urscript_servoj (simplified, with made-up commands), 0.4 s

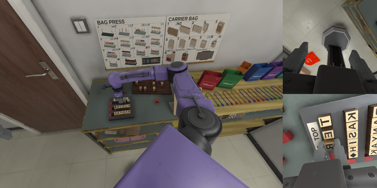R joints 78 54 85 93 -71 -91 -164, 524 -279 63, 0 0 -100, -78 63 0, 21. L joints 152 41 54 106 98 110 -165, 427 176 406, 0 0 -100, 0 -100 0, 94. Torso joints 781. Head -46 51. Camera 103 -55 692, 44 -45 -78, -72 -69 0
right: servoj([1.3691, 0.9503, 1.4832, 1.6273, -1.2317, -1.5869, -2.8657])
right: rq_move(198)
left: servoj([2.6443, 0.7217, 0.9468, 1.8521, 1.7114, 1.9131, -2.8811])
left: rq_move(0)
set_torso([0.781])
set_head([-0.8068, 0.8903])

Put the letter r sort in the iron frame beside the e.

right: servoj([1.3515, 0.9635, 1.4731, 1.6314, -1.2576, -1.5534, -2.8833])
right: rq_move(255)
